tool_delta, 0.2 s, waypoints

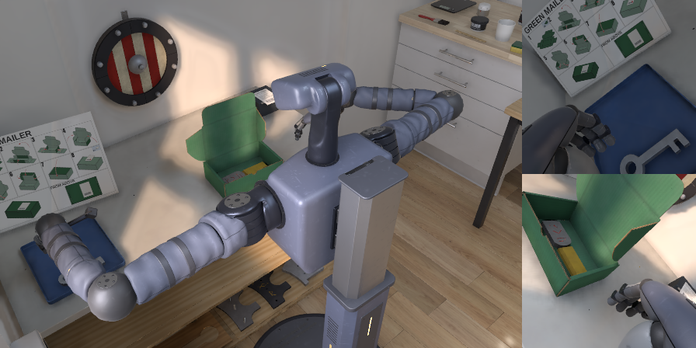R 147 1004 1402, -1 100 0, -89 -1 45, 90, tips 15 -6 124, 21 99 125, 4 99 125, -13 100 122, -28 100 105. L -581 1013 901, 0 100 0, 62 0 -79, 43, tips 15 -18 124, 21 -76 125, 4 -76 125, -13 -77 122, -28 -79 109. Base. Camera 1143, -2 64 77, 100 3 0

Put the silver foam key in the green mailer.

R500500500t500500500i500500500m500500500r500500500l500500500 L511492522500500500499t500499500i500499500m500500500r500504500l500504500 B500500500
